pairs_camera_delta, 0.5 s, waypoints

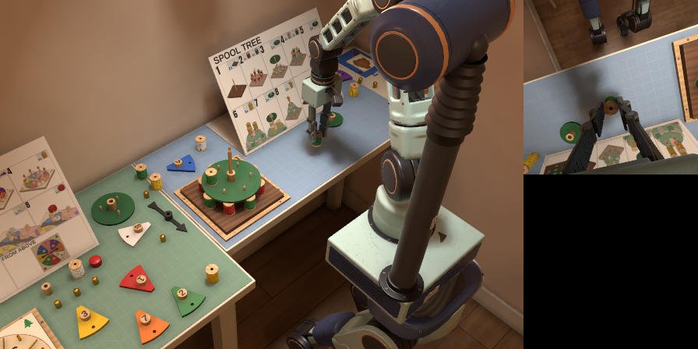R 159 -120 1615, 0 71 70, -78 44 -45, 29. Base. Camera 1125, 0 -71 -70

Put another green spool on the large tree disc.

position x=-143 y=-7 z=-119 rotation rx=-0.3 ry=+4.3 rz=+3.6 grip=-6 | base forward=+0 left=+0 turn_left=+0.0
